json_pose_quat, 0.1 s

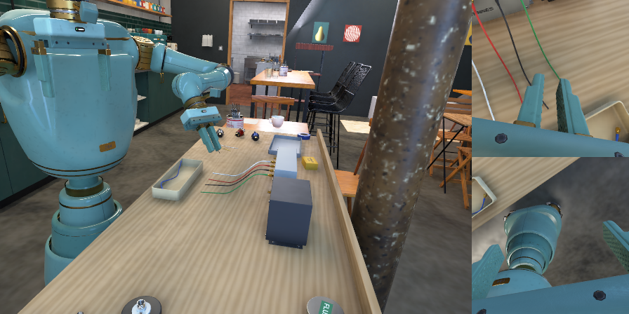R 385 -223 1161, 0 0 -100, 0 -100 0, 110. L 493 101 974, 62 -19 -76, -29 -96 0, 15. Base. Camera 947 -591 1255, -45 82 -35, 87 50 5
{"right": {"position": [0.385, -0.223, 1.161], "rotation": [0.000, -1.000, 0.000, -0.001], "gripper": 0.110}, "left": {"position": [0.493, 0.101, 0.974], "rotation": [0.051, 0.929, -0.135, 0.342], "gripper": 0.015}, "base": [0.000, 0.000, 0.000]}

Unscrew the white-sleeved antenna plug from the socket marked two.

{"right": {"position": [0.385, -0.224, 1.161]}, "left": {"position": [0.531, 0.147, 0.974], "rotation": [0.001, 0.921, -0.038, 0.387]}}
